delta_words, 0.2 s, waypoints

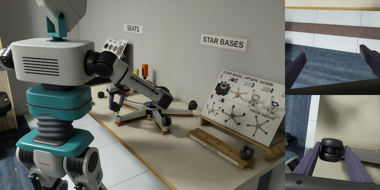R -156 570 1315, -18 94 29, 84 -1 54, 55. L -564 522 1473, 6 92 39, 75 22 -62, 128. Base. Camera 692, 0 35 94, 100 -1 0

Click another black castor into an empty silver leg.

R right 4 down 7 near 6 tipnear 1 cw 1 close 9 L right 1 away 1 tipnear 1 tipright 1 B500500500
